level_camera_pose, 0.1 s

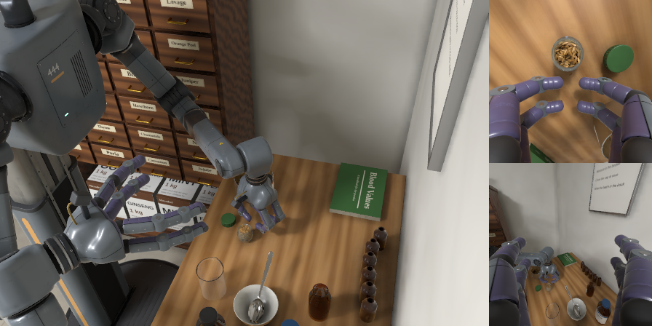R -173 582 561, 74 7 67, 67 -5 -74, 151, tips 22 -87 176, 22 87 176, -22 87 176, -22 -87 176. L -26 1069 902, 0 100 1, -67 -1 74, 22, tips 22 21 156, 22 -20 156, -22 -20 156, -22 20 156. Camera 1094, -4 68 73, 100 6 0
R457646390574507567567495426151t500500500i500500500m500500500r500500500 L494767476500600501433499574022t500500500i500500500m500500500r500500500

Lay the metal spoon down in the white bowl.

L494771476500600501433500574020t500499499i500504499m500505498r500496498
